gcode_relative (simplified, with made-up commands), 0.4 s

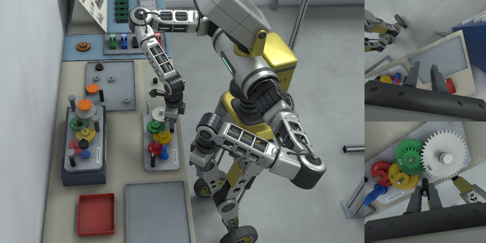R 295 -37 928, 0 0 -100, -52 -85 0, 17. L 333 325 1122, 0 0 -100, 80 59 1, 26. Base. Camera 726 1016 2261, -27 -60 -76, -93 36 5

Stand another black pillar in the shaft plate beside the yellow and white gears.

T1 G91 G1 X0.0 Y-0.8 Z-10.2 A0.0 B0.0 C0.0 S0.0
